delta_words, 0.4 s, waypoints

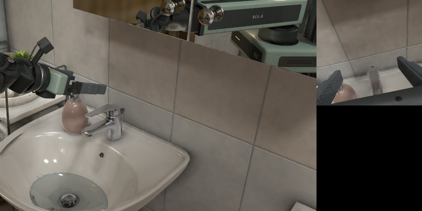R -160 444 935, 55 38 74, 80 -1 -60, 110. Camera 1513, 3 47 88, 100 -7 0

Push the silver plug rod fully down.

done
